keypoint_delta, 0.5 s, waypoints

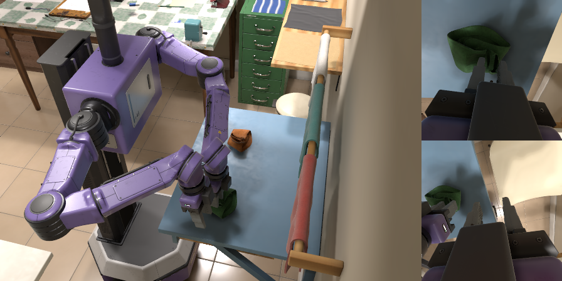R -50 934 660, 16 99 -6, -34 0 -94, 40. L -14 1031 796, 0 100 0, -42 0 -91, 26. Base. Camera 1865, -2 70 72, 100 3 0

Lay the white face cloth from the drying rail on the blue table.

R500500500 L509450521505500492507501501 B500500500
